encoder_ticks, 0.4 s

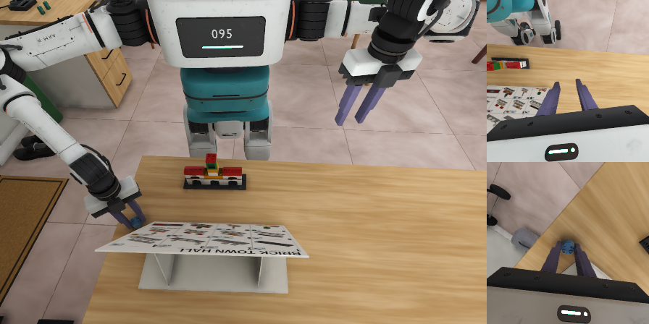R joints 89 62 -121 108 -105 52 22, 427 -307 20, 13 8 -99, -49 87 0, 33. L joints 108 71 -77 125 113 -111 -115, 320 300 339, 0 0 -100, -10 99 0, 41. Torso joints 359. Base. Camera 706 16 741, -56 4 -83, 6 100 1
3061,2757,668,3277,851,2635,2299,33,3275,2856,1177,3471,3338,786,740,41,359,0,0,2048

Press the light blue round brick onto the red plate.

3072,2765,674,3292,855,2650,2301,0,3275,2856,1177,3471,3339,786,740,41,359,0,0,2048
